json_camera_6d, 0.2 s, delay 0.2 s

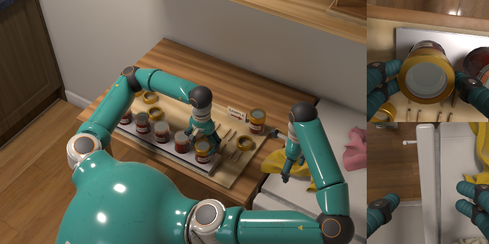R 324 141 1451, 4 68 73, 56 -62 55, 63, tips 0 -41 146, 12 40 146, -12 40 147. L 67 83 1673, 5 68 73, -86 -34 38, 51, tips 0 34 145, 12 -34 146, -12 -34 147. Base. Camera 1383, -4 -68 -73
{"right": {"position": [0.324, 0.141, 1.451], "rotation": [-0.829, -0.388, 0.404, 0.559, -0.621, 0.550], "gripper": 0.063, "thumb": [0.000, -0.041, 0.146], "index": [0.012, 0.040, 0.146], "middle": [-0.012, 0.040, 0.147]}, "left": {"position": [0.067, 0.083, 1.673], "rotation": [-0.508, 0.648, -0.567, -0.859, -0.340, 0.382], "gripper": 0.051, "thumb": [0.000, 0.034, 0.145], "index": [0.012, -0.034, 0.146], "middle": [-0.012, -0.034, 0.147]}, "base": [0.000, 0.000, 0.000]}

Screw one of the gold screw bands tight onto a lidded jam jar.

{"right": {"position": [0.325, 0.140, 1.452], "rotation": [-0.829, -0.388, 0.404, 0.559, -0.620, 0.551], "gripper": 0.063, "thumb": [0.000, -0.041, 0.146], "index": [0.012, 0.040, 0.146], "middle": [-0.012, 0.040, 0.147]}, "left": {"position": [0.067, 0.085, 1.675], "rotation": [-0.519, 0.641, -0.566, -0.854, -0.351, 0.385], "gripper": 0.060, "thumb": [0.000, 0.040, 0.145], "index": [0.012, -0.040, 0.146], "middle": [-0.012, -0.040, 0.147]}, "base": [0.000, 0.000, 0.000]}
